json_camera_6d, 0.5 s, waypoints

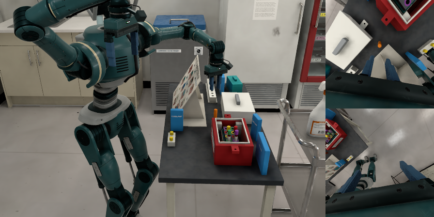R -119 -161 989, 2 89 46, -48 41 -77, 110. L 269 -110 1646, 3 89 45, -90 22 -38, 32. Base. Camera 880, -2 -89 -46
{"right": {"position": [-0.119, -0.161, 0.989], "rotation": [0.875, 0.206, -0.438, -0.484, 0.412, -0.772], "gripper": 0.110}, "left": {"position": [0.269, -0.110, 1.646], "rotation": [0.441, 0.395, -0.806, -0.897, 0.223, -0.382], "gripper": 0.032}, "base": [0.000, 0.000, 0.000]}

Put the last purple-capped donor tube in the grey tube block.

{"right": {"position": [-0.119, -0.161, 0.989], "rotation": [0.875, 0.206, -0.438, -0.484, 0.412, -0.772], "gripper": 0.110}, "left": {"position": [0.277, -0.204, 1.826], "rotation": [0.441, 0.405, -0.801, -0.897, 0.221, -0.382], "gripper": 0.032}, "base": [0.000, 0.000, 0.000]}
